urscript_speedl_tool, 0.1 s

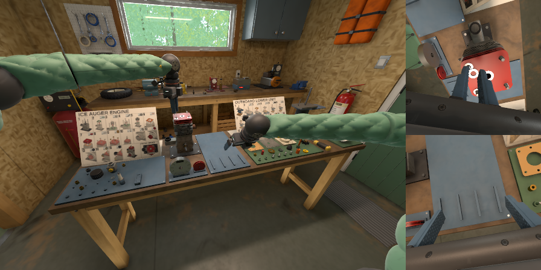R 169 392 562, -14 82 56, 97 0 25, 106. L -145 242 674, 0 100 -1, 27 1 96, 16. Base. Camera 518, 0 50 86, 100 0 0

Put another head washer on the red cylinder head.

speedl(in_tool([0.000, 0.000, 0.000, 0.00, 0.00, 0.00]), a=5) # right
rq_move(10) # right
speedl(in_tool([-0.072, 0.187, 0.018, 0.00, 0.00, 0.00]), a=5) # left
rq_move(231) # left
set_base([0.000, 0.000, 0.00])
